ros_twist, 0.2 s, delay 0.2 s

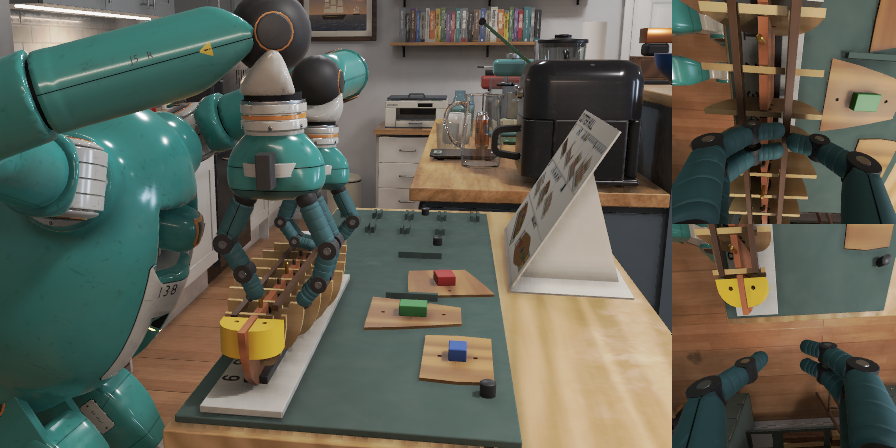R 435 -466 166, 2 1 -100, 100 0 2, 34, tips 0 -26 145, 12 25 146, -12 25 147. L 404 -123 110, 0 -5 -100, 100 1 0, 1, tips 0 11 130, 12 -7 131, -12 -7 131. Base. Camera 597 -1119 384, -16 96 -23, 99 16 0

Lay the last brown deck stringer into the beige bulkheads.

right_twist: {linear: {x: 0.000, y: 0.000, z: 0.000}, angular: {x: 0.00, y: 0.00, z: 0.00}}
right_gripper: {position: 0.034}
right_thumb: {thumb_x: 0.000, thumb_y: 0.000, thumb_z: 0.000}
right_index: {index_x: 0.000, index_y: 0.000, index_z: 0.000}
right_middle: {middle_x: 0.000, middle_y: 0.000, middle_z: 0.000}
left_twist: {linear: {x: 0.001, y: 0.001, z: -0.011}, angular: {x: 0.00, y: 0.00, z: 0.00}}
left_gripper: {position: 0.000}
left_thumb: {thumb_x: 0.000, thumb_y: 0.000, thumb_z: 0.000}
left_index: {index_x: 0.000, index_y: 0.000, index_z: 0.000}
left_middle: {middle_x: 0.000, middle_y: 0.000, middle_z: 0.000}
cmd_vel: {linear: {x: 0.000, y: 0.000}, angular: {z: 0.00}}
